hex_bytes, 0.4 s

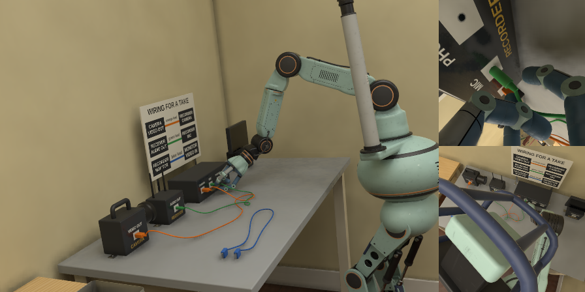R -72 541 1883, -81 54 -23, 47 35 -81, 31, tips 0 28 102, 19 10 147, -18 10 146. Base. Camera 587, -2 20 98, 99 12 0

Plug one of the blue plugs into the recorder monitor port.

7927AE69E800800800C92800800800800800800800800800800800800
